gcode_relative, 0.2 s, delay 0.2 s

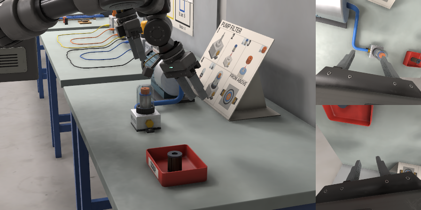R 549 -346 173, 49 -9 -87, -32 91 -27, 44. L 457 -9 212, 26 -15 -96, 3 -99 16, 76. Base. Camera 138 -1658 596, 21 93 -31, 97 -23 -1

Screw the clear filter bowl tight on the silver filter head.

T2 G91 G1 X0.4 Y6.7 Z1.6 A-0.6 B-1.1 C0.0 S75.6
